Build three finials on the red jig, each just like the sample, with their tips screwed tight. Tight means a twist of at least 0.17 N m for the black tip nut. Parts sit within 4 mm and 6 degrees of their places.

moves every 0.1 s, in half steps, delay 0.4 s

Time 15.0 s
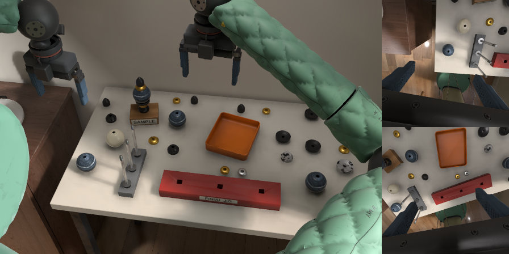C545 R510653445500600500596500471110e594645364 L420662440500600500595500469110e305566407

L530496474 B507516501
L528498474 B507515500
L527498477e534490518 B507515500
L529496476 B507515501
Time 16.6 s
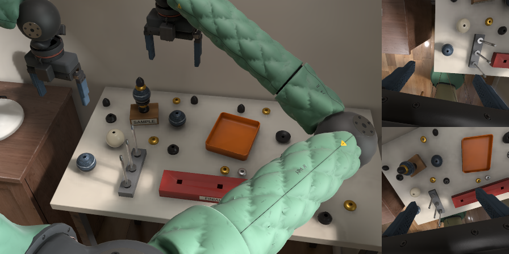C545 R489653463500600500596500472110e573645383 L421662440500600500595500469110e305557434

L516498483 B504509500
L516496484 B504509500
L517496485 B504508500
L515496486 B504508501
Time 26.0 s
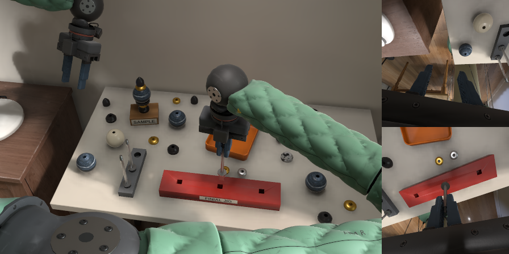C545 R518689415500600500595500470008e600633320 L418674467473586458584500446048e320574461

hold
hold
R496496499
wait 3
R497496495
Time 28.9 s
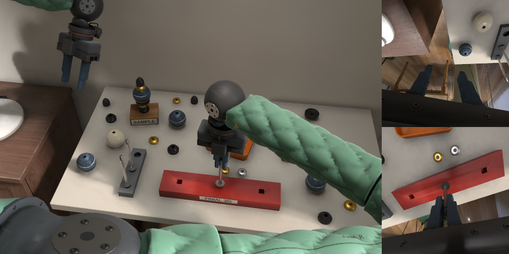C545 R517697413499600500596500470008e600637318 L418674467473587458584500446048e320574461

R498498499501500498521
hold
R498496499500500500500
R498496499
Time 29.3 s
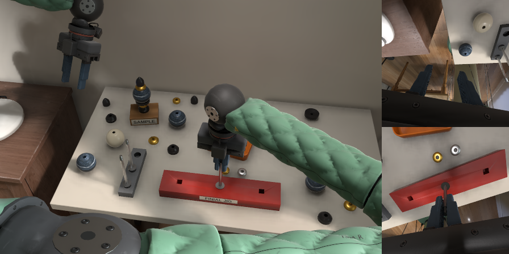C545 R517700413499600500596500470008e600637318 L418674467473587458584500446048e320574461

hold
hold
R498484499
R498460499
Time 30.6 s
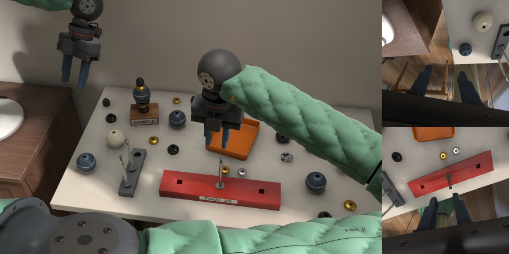C545 R512675414500600501596500470029e600631322 L418674466473587458584500446048e320574461

R403530524
R401530525e451534601
R403530524
R403530524
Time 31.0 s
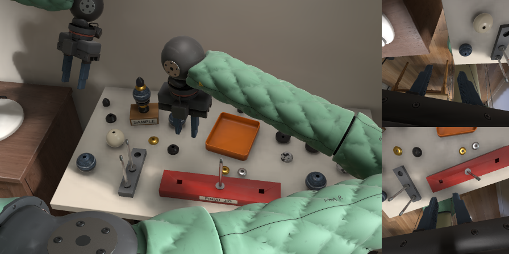C545 R494674420500600500596500470029e595634343 L418674467473586458584500446048e320574461

R403532524
R413526522500502500500
R430520517
R455512509
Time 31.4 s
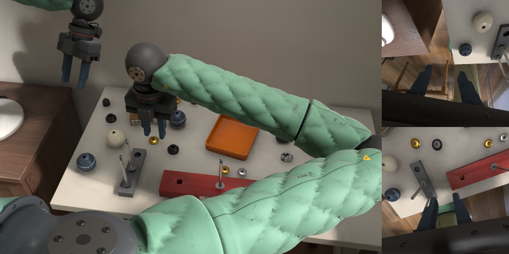C545 R474681425500600500596500470029e585640364 L418674467473587458584500446048e320574461

hold
R498498499
hold
hold
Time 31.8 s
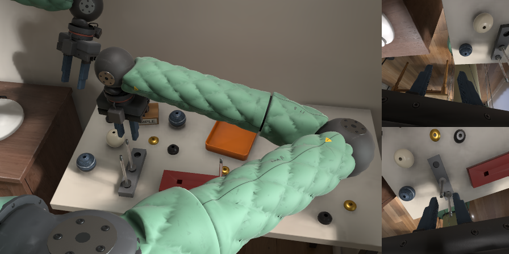C545 R457687430500600499595499469029e572647380 L418674467473587458584500446048e320574461

hold
hold
R501498498
hold
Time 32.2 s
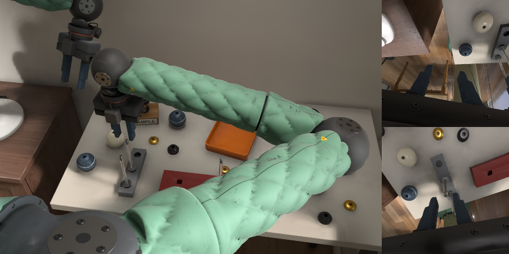C545 R456687430500600500595500470029e571648382 L418674466473587458584500446048e320574461

hold
hold
R500522498
R500546500
R500556498
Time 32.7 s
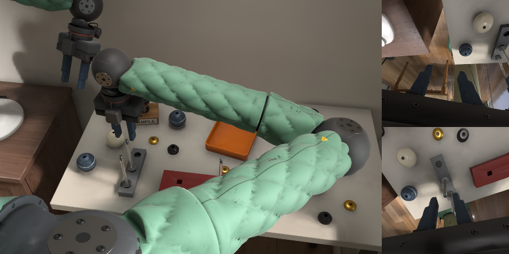C545 R456688430500600500595500470029e571648382 L418674467473587458584500446048e320574461

R500548498
R500534498
R500518498
hold
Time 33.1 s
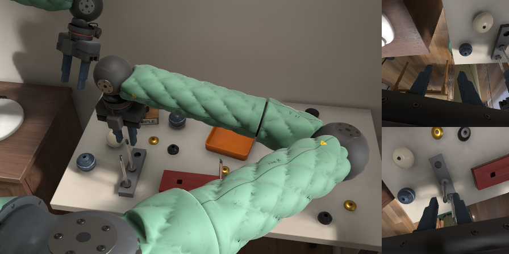C545 R456694430500600500595500470029e571650381 L418674467473587458584500446048e320574461

hold
R500496498502500500472
hold
R500498498
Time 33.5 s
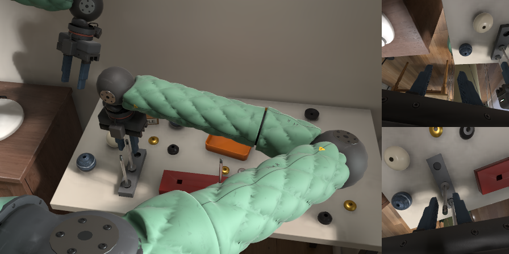C545 R457701430500600500595500470029e571654379 L418674467473587458584500446048e320574461

hold
hold
hold
hold
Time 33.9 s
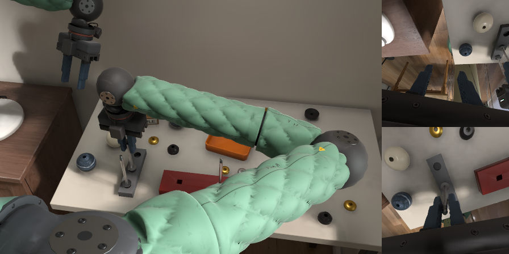C545 R457700430500600500595500470014e571654379 L418674467473587458584500446048e320574461

hold
R500474498
R503450497
R526440489
R553446481
R578462472
R593480469
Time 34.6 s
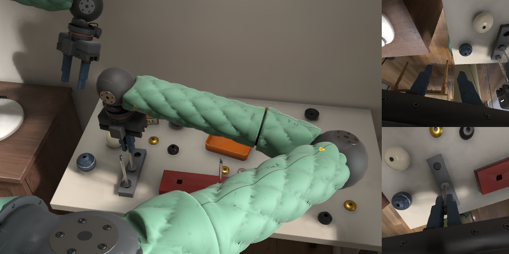C545 R457699430500600500595500470007e571654379 L418674467473587458584500446048e320574461

R599490467
R595492468
R582494471
R563494478e532476436
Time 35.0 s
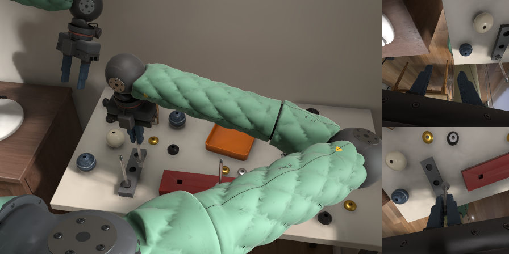C545 R466689427500600501595500470007e578647372 L418674467473587458584500446048e320574461

R534498489e518488465
R510502498
R498506500
R498504500
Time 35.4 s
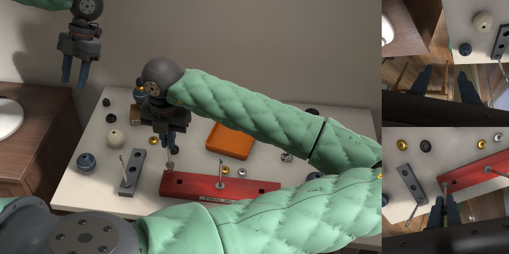C545 R486688421500600501595500470007e590642352 L418674466473587458584500446048e320574461

R498502499
R498500499
hold
hold
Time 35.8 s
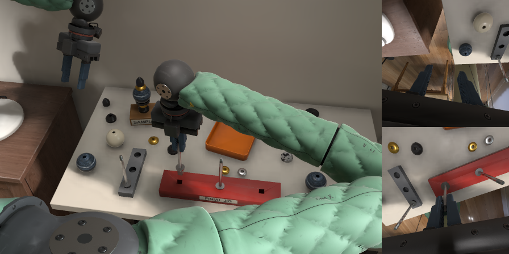C545 R491688420500600500595500470007e593640346 L418674467473587458584500446048e320574461

hold
hold
hold
R496496499
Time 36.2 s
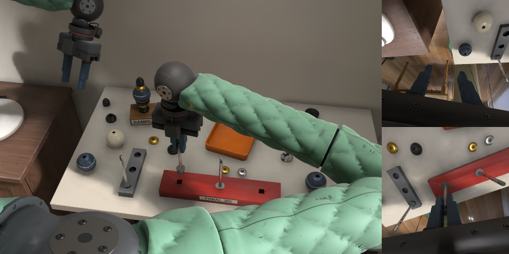C545 R491689420500600500595500470007e593641346 L418674466473587458584500446048e320574461

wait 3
R496498493
R493500489
R492504485500498500500
R493508487
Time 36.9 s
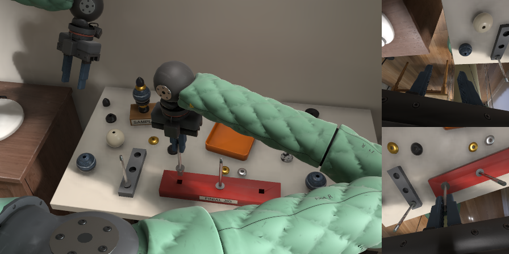C545 R491689420500600500595500470007e592641347 L418674467473587458584500446048e320574461

R496508491
R497508495
R497508497
R497508497
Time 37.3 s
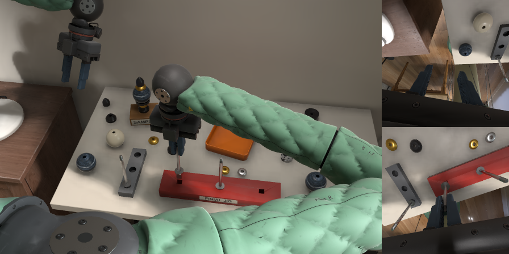C545 R490690418500600500596500470007e593641346 L418674467473587458584500446048e320574461

R498506499
R498506499
R498506499
R498506499
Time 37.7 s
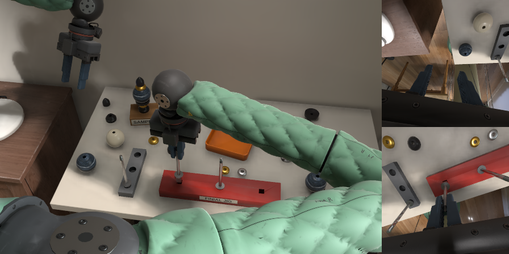C545 R490693417500600500596500470007e593642345 L418674467473587458584500446048e320574461

R498504499
hold
hold
hold
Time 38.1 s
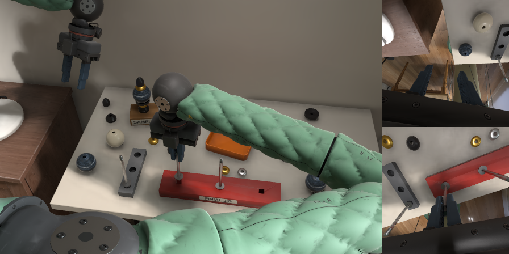C545 R490695417500600500596500470007e592643345 L418674467473587458584500446048e320574461

R498510499
R498522499
R498520499
R498510499
hold
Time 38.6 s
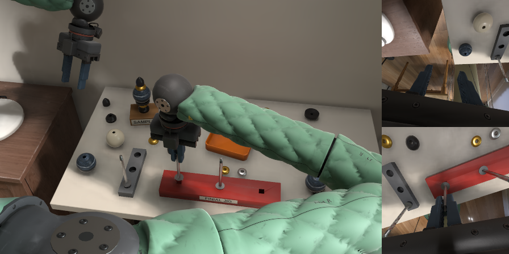C545 R490696417500600500596500470007e592644345 L418674467473587458584500446048e320574461

hold
hold
R498498499500500500521
hold
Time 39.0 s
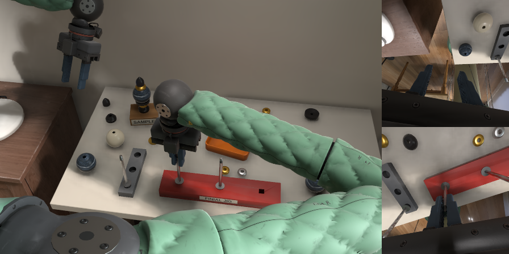C545 R490699417500600500596500470007e592646344 L418674467473587458584500446048e320574461

hold
hold
R498484499
R498460499
R495434497
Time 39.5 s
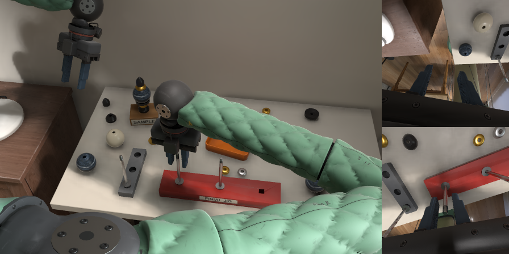C545 R490700417500600500596500470026e592646344 L418674467473587458584500446048e320574461

R496410499
R485400500500502500500e499458529
R471400499
R446424497500506500500
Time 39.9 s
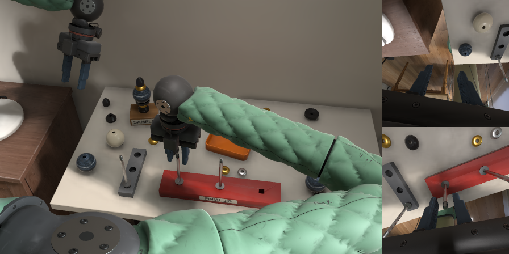C545 R490695417500600500596500470028e592644344 L418674467473587458584500446048e320574461

R421454497498508500500
R404492497498510500500
R403518497500510498500
R404538497500510500500
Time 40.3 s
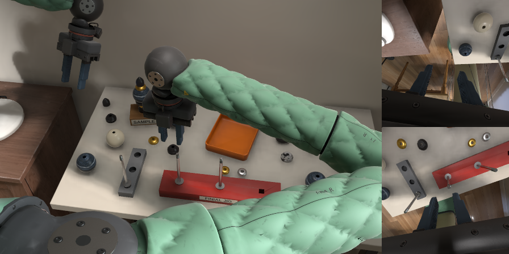C545 R486676417500600501595500469028e592636350 L418674466473587458584500446048e320574461

R410548496500510500500
R429552495500508500500
R453550495
R479536497500502502500
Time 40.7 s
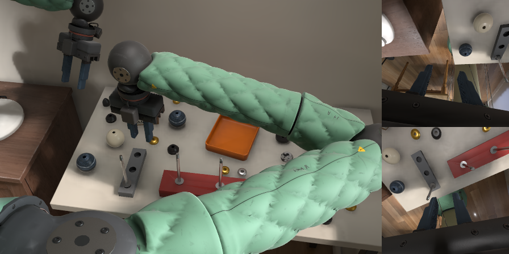C545 R467675417500600500593500462028e583639368 L418674467473586458584500446048e320574461

R493516498
hold
R500498498
hold
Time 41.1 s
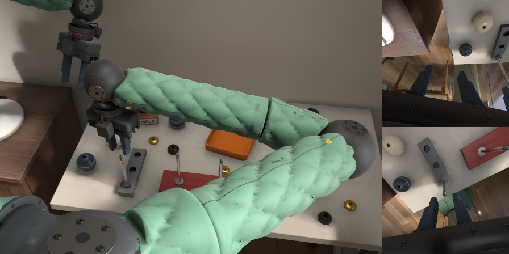C545 R454686416500600500591499458028e573647380 L418674467473587458584500446048e320574461

hold
hold
hold
R501498498
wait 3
R498522499
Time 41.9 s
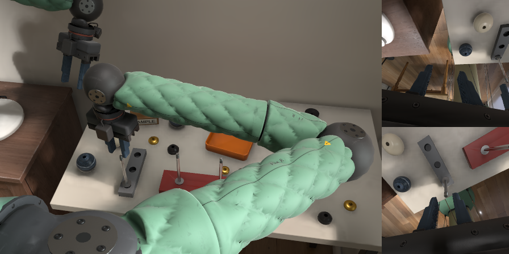C545 R454688417500600500591500458028e572649380 L418674467473587458584500446048e320574461

R500544498e500520490
R500554498e501524487
R500548498502502500500
R500534498
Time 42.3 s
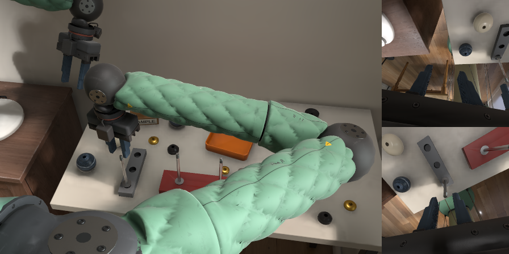C545 R454688416500600500591500458028e572649379 L418674467473587458584500446048e320574461

R500516498
hold
hold
R500498498500500500472
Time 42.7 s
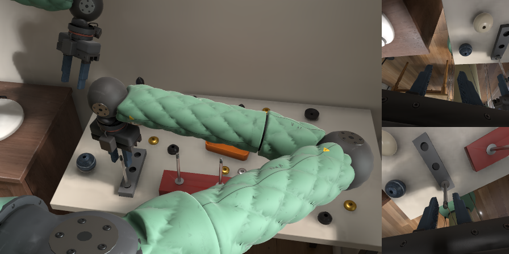C545 R454698417500600500590500457028e572654377 L418674467473587458584500446048e320574461

hold
hold
R498496499
hold
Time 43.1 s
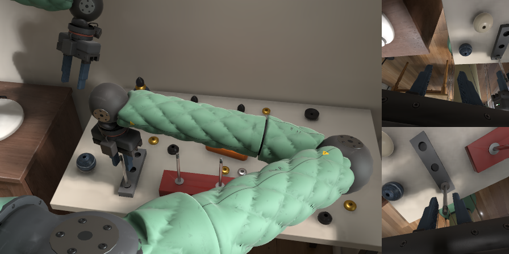C545 R454701417500600500590500457028e572655377 L418674467473587458584500446048e320574461

hold
hold
hold
R500470498 L523510494
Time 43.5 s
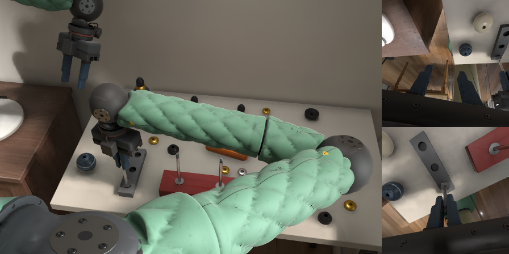C545 R454701417500600500590500457007e572655376 L418674467473587458584500446048e320574461

R500438498 L550522487502500500500
R500410498 L574534482e586526524
R501396498 L587540476e597530523
R503388497 L592542473e605540523
R511390495 L592542473e602544520
R530396495 L592542473e603544516
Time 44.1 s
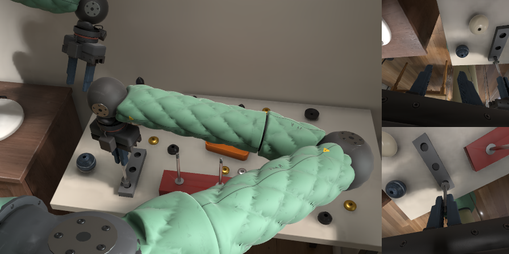C545 R454695417500600500590500457007e573652378 L423677466473587458584500446048e325576462

R552408493e540440463 L590544473e602546512
R579434493e561426429 L592542473e601550508
R597458492e568438403 L593542475e602554503
R605480490e567470388 L593544475e599554500
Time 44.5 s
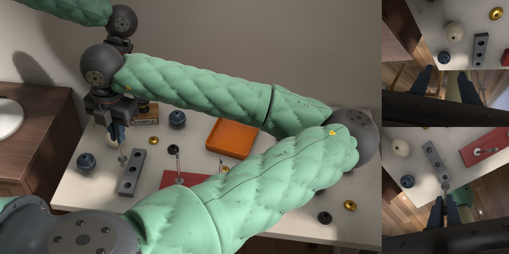C545 R456673416500600500590500457007e573640382 L442686461473587458584501446048e344581466

R605496490e556496387 L587546476e598558496
R605502492e548500387 L581554478e595564493
R606504494e544500386 L573560480e590568490
R605504492e536498388 L552556485e572564490
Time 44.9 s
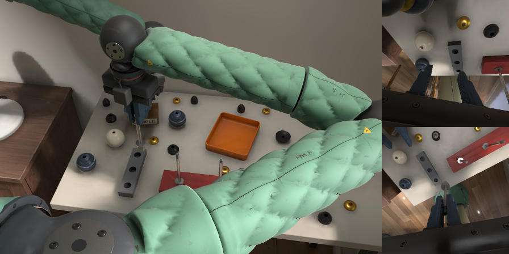C545 R471659415500600500590500457007e585625368 L461695456473587458584501446048e364588467

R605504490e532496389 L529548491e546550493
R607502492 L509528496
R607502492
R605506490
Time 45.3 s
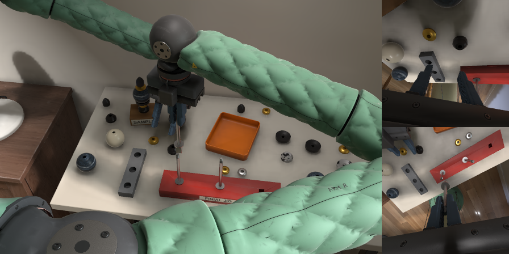C545 R494659414499600500590501457007e596624344 L480707451472587458584501446048e383598466

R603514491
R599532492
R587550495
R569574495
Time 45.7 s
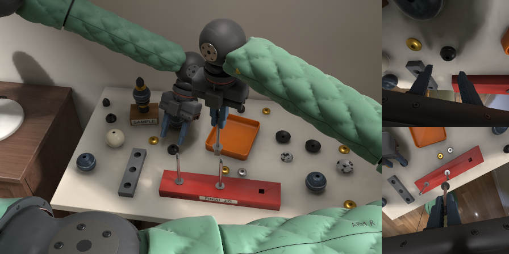C545 R517661412499600500590501457007e601622320 L484714450473587458584500446048e387603465

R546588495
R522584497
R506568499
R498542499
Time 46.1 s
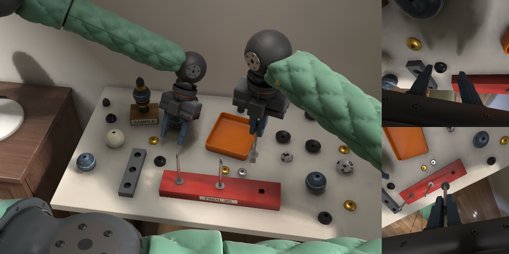C545 R538668411499600500590501457007e603622303 L484714450473587459584500446048e387603465

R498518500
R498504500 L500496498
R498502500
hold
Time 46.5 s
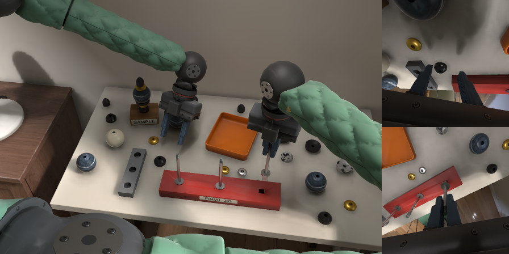C545 R545686410500600500590500457007e603625298 L484714450473587458584500446048e387603465

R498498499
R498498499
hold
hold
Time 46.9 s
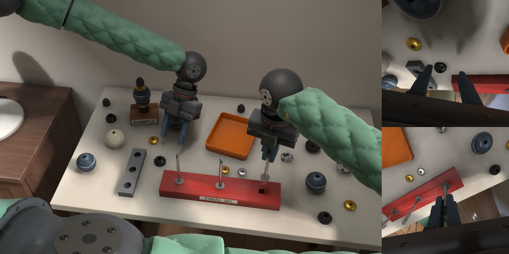C545 R545689411500600500590500457007e603626298 L484714450473587459584500446048e387603465

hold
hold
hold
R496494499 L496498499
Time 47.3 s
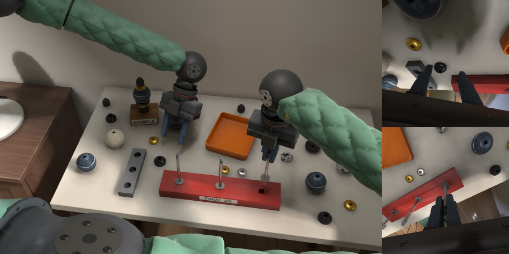C545 R545689411500600500590500457007e603626298 L484714450473587458584500446048e387603465

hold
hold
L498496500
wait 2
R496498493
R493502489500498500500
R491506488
